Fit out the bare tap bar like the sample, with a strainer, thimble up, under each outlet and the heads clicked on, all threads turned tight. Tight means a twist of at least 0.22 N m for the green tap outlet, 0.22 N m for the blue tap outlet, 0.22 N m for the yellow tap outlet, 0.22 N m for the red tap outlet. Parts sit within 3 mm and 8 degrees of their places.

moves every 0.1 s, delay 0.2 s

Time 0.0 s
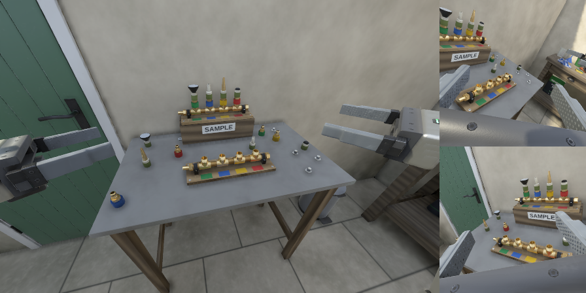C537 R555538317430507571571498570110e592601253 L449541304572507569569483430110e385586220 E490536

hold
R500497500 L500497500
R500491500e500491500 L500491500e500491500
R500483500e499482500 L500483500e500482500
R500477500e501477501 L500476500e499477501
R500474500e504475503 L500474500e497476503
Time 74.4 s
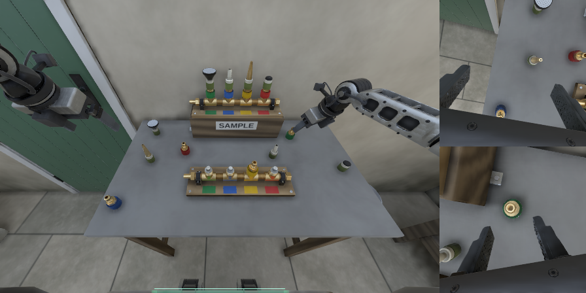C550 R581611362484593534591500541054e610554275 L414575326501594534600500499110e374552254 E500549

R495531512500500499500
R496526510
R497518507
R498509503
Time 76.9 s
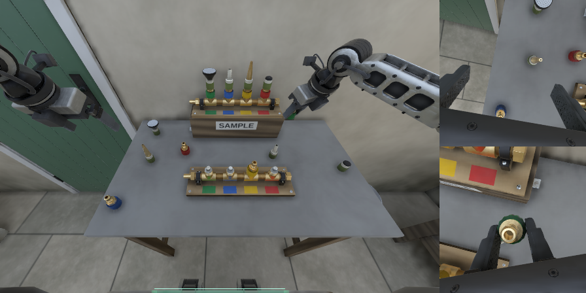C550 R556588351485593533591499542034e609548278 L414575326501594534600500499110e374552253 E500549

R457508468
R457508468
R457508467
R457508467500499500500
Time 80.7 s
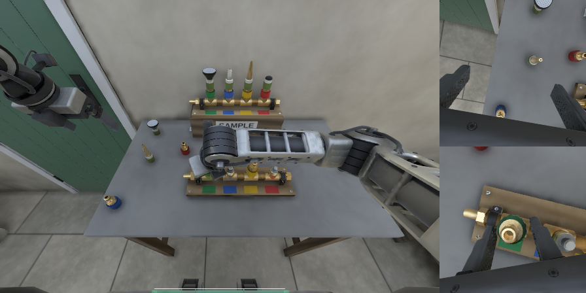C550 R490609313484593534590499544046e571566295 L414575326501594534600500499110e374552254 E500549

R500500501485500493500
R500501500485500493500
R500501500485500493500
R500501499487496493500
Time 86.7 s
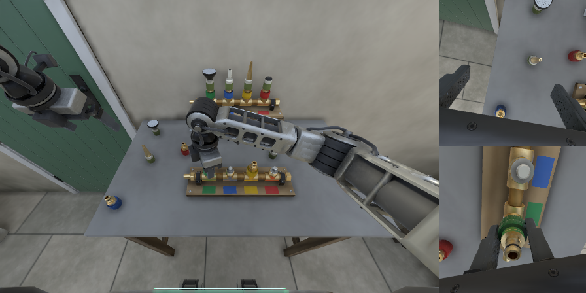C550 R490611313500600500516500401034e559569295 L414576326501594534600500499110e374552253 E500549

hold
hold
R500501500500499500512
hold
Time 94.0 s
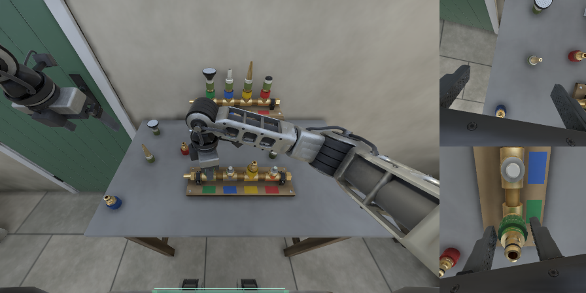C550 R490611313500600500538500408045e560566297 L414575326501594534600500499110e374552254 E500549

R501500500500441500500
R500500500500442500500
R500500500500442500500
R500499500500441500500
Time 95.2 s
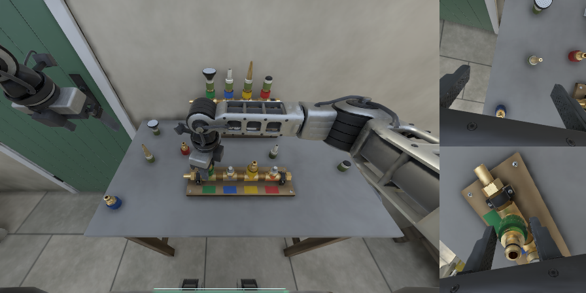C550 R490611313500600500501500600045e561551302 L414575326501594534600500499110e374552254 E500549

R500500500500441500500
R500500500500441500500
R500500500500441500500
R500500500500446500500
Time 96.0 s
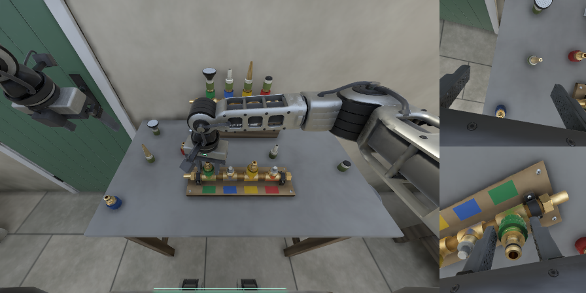C550 R490611313500600500401500517045e561546303 L414575326501594534600500499110e374552254 E500549

hold
R500500500500500500460
R500500500500500500460
R500500500500500500466
hold
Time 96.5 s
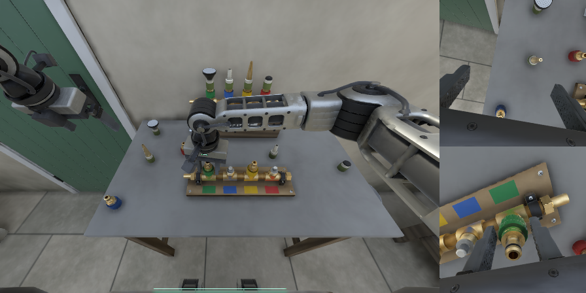C550 R490611313500600500401500516034e561546303 L414575326501594534600500499110e374552254 E500549

R500500500500504500500
R500500500500525500500
R500500500500547500500
R500500500500557500500
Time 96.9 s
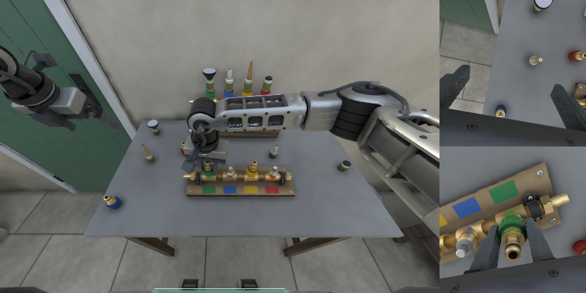C550 R490611313500600500403500523034e561547303 L414575326501594534600500499110e374552254 E500549

R500500500500558500500
R500500500500559500500
R500500500500559500500e501512497
R500500500500559500500
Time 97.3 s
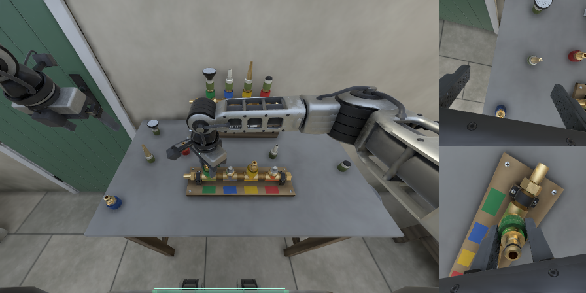C550 R490611313500600500462500592034e561550302 L414575326501594534600500499110e374552253 E500549

R500500500500559500500
R500500500500559500500
R500500500500558501500
R500500500500558501500
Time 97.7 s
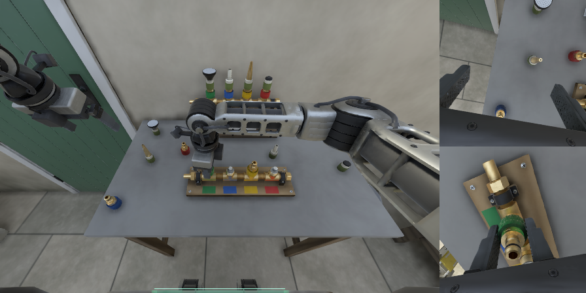C550 R490611313501600500537500593034e561554301 L414576326501594534600500499110e374552253 E500549

R500500500500559501500
R500500500500559501500
R500500500500559501500
R500500500500559501500
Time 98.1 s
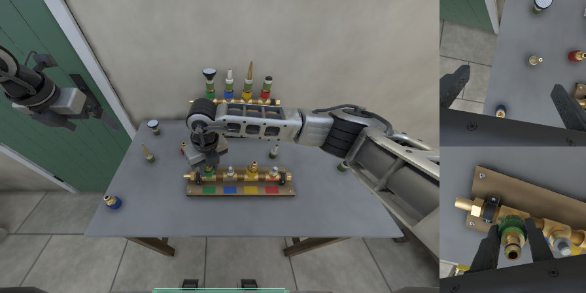C550 R490611313501600500595499531034e561559300 L414576326501594534600500499110e374552253 E500549

R500500500500559501500
R500500500500559501500
R500500500500559501500
R500500500500559501500
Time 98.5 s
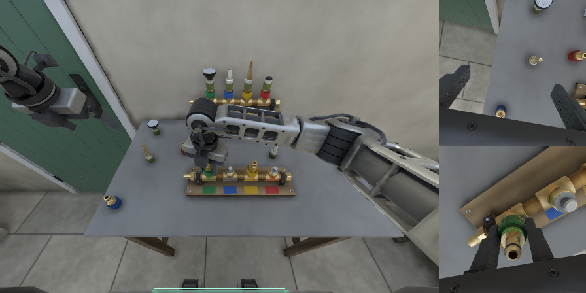C550 R490611313501600500584499446034e560563298 L414576326501594534600500499110e374552253 E500549

R500500500500555501500
R500500500500534501500
R500500500501512500500
hold
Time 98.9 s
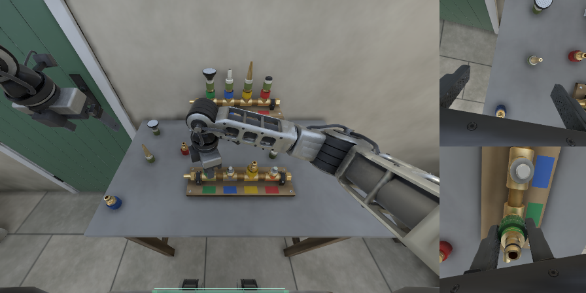C550 R490611313500600499516499401034e559568296 L414576326501594534600500499110e374552253 E500549

hold
R500500500501500500512
hold
hold
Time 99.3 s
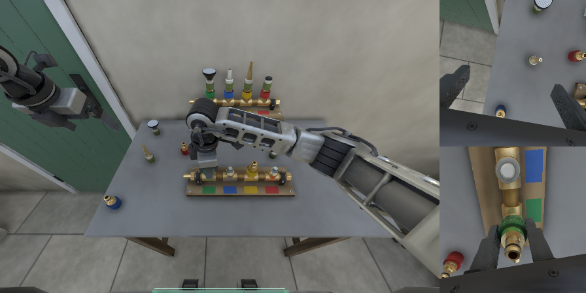C550 R490611313500600500514499401046e559568296 L414576326501594534600500499110e374552253 E500549

hold
R500500500500496500500
R500500500500476500500
R500500501500454500500
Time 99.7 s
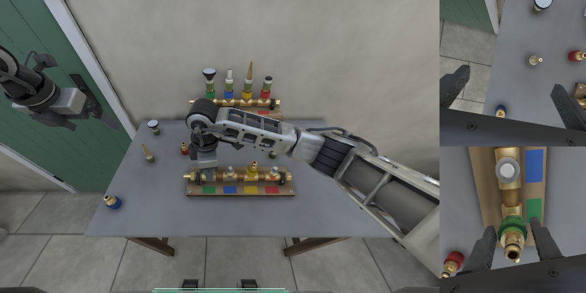C550 R490611313500600500515500401046e559568296 L414576326501594534600500499110e374552253 E500549

R500500500500444500500
R500500500500442500500
R500500500500441500500
R501500500500442500500
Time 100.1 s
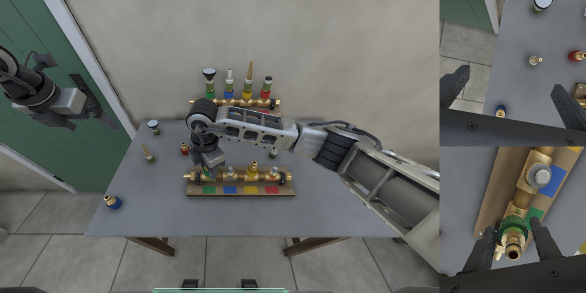C550 R490611313500600500580500440046e560563298 L414576326501594534600500499110e374552253 E500549

R500500500500442500500
R500500500500442500500
R500499500500442500500
R500500500500441500500
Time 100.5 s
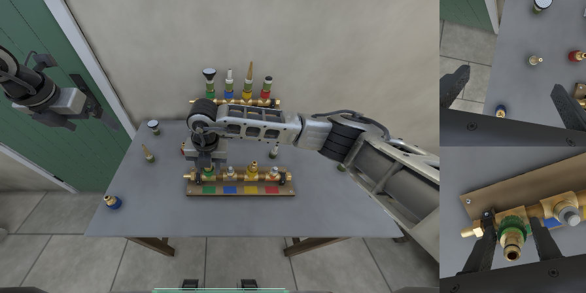C550 R490611313500600500599500513046e561558300 L414576326501594534600500499110e374552253 E500549

R500500500500441500500
R500500500500442500500
R500500500500442500500
R500500500500442500500
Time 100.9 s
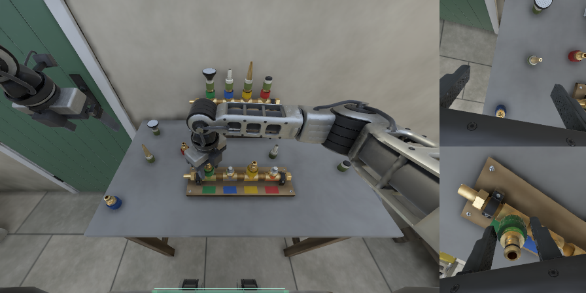C550 R490611313500600500554500584046e561553301 L414576326501594534600500499110e374552253 E500549

R500500500500442500500
R499499500500442500500
R500499500500442500500
R500500500500441500500
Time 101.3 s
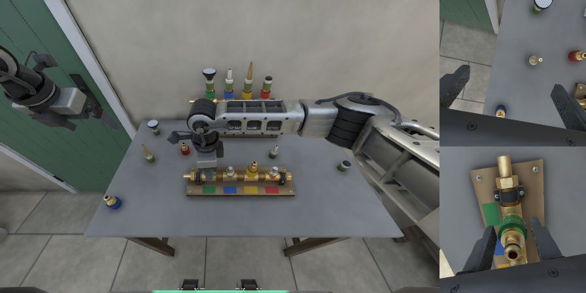C550 R490611313500600500460500592046e561550302 L414576326501594534600500499110e374552253 E500549

R500500500500441500500
R500500500500442500500
R500500500500442500500
R500500500500442500500
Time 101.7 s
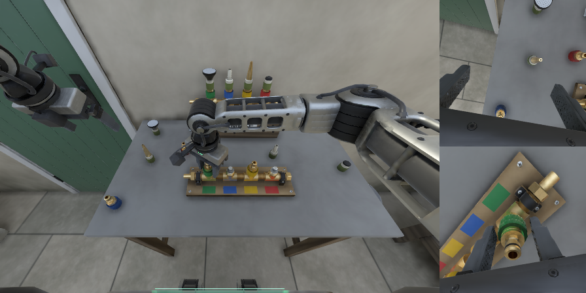C550 R490611313500600500404500528046e561547303 L414576326501594534600500499110e374552253 E500549

R500500500500442500500
R500500500500446500500
R500500500500466500500
R500500500500487500500
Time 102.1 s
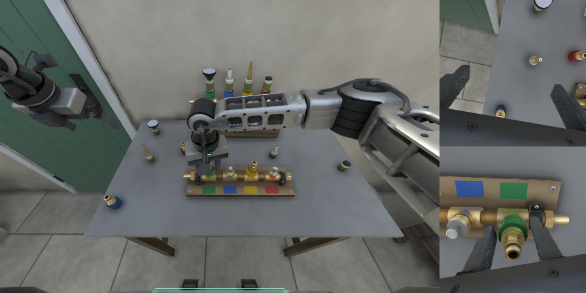C550 R490611313500600500411500455046e561544303 L414576326501594534600500499110e374552253 E500549

hold
hold
R500500500500501500460
R500500500500501500460
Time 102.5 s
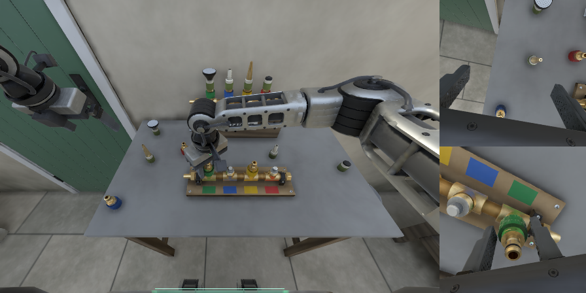C550 R490611313500600500422500437046e561544303 L414576326501594534600500499110e374552253 E500549

R500500500500500500463
hold
R500500500500504500500
R500500500500524500500
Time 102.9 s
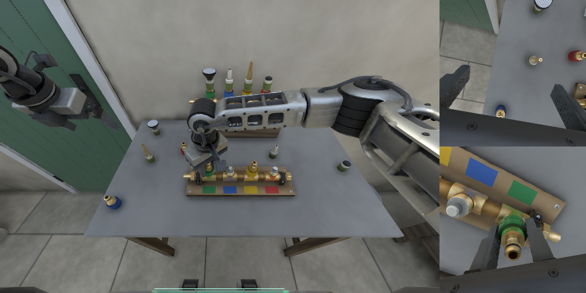C550 R490611313500600500422500437034e561544303 L414576326501594534600500499110e374552253 E500549

R500500500500545500500
R500500500500555500500
R500500500500557500500
R500500500500557500500
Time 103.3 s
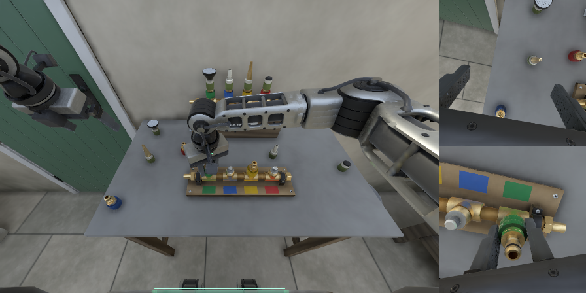C550 R490611313500600500401500488034e561546303 L414576326501594534600500499110e374552253 E500549

R500500500500557500500
R500500500500557500500
R500500500500557500500e500510498
R500500500500557500500
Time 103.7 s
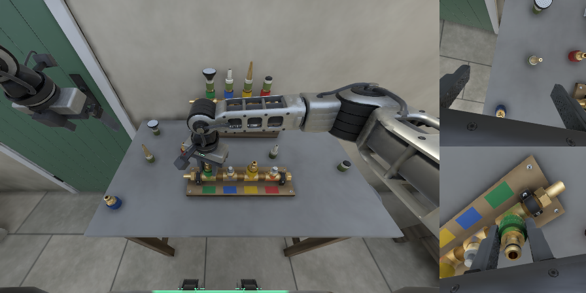C550 R490611313500600500426500567034e561548303 L414576326501594534600500499110e374552253 E500549

R500500500500557500500
R500500500500557500500
R500500500500557500500
R500500500500557501500
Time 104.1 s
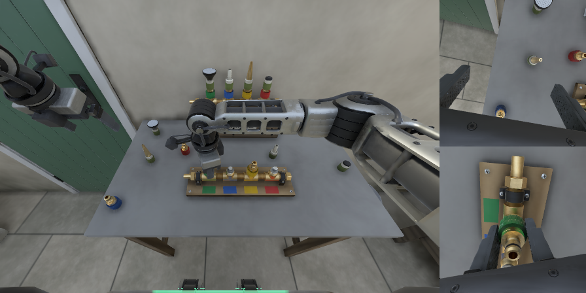C550 R490611313500600500491500600034e561552302 L414576326501594534600500499110e374552253 E500549

R500500500500557501500
R500500500500557500500
R500500500500557500500
R500500500500557501500
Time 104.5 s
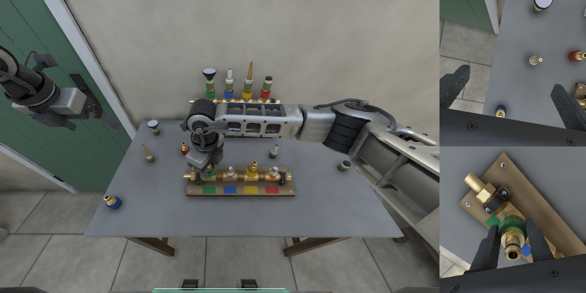C550 R490611313500600500569500572034e561556301 L414576326501594534600500499110e374552253 E500549

R500500500500555501500
R500500500500548501500
R500500500500541501500
R500500500500538500500
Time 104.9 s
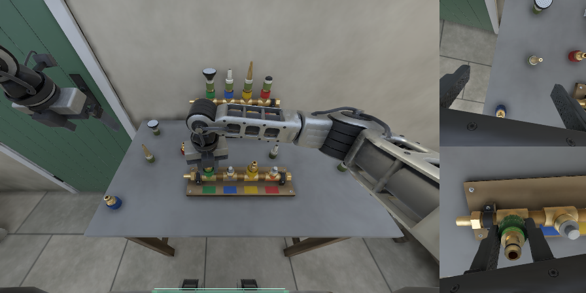C550 R490611313500600500600500491034e561560299 L414576326501594534600500499110e374552253 E500549

R500500500500537500500
R500500500500538500500
R500500501500537500500
R500500501500524500500
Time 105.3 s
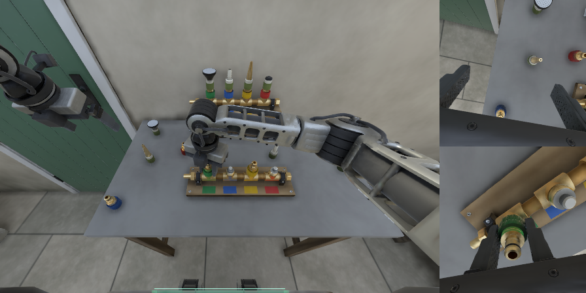C550 R490611313500600500582500443035e560562298 L414576326501594534600500499110e374552253 E500549

R500500500500510501500
hold
hold
R500500500500518500500
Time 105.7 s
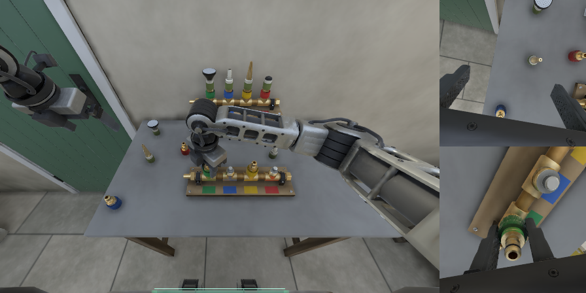C550 R490611313500600500569500427034e560564298 L414576326501594534600500499110e374552253 E500549

R500500500500534500500
R500500500500540500500
R500500500500540500500
R500500500500527500500
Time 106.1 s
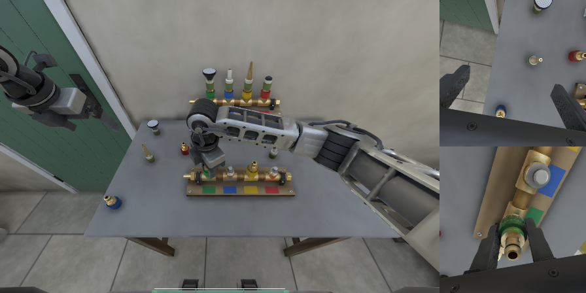C550 R490611313500600500544500410035e560566297 L414576326501594534600500499110e374552253 E500549

hold
hold
hold
R500500500500501500513
